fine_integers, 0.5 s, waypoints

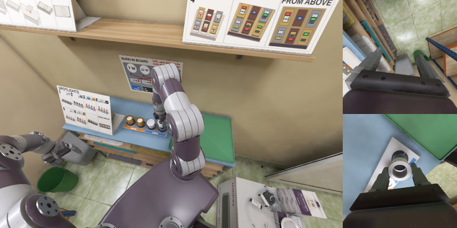R 390 -315 106, -1 0 -100, -98 19 1, 59. L 536 229 129, 0 0 -100, 0 100 0, 94. Base. Head -42 53. Camera -2 -50 818, 45 -41 -80, -67 -74 0
38985,-31542,10643,19998,-24137,-123,5876,53631,22869,12947,1,-31398,-17,9400,0,0,0,-7378,9210

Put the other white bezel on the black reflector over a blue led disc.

38999,-31548,9287,19999,-24149,-102,5067,53637,22861,12939,1,-31407,-13,9400,7,-3,5,-7351,9203
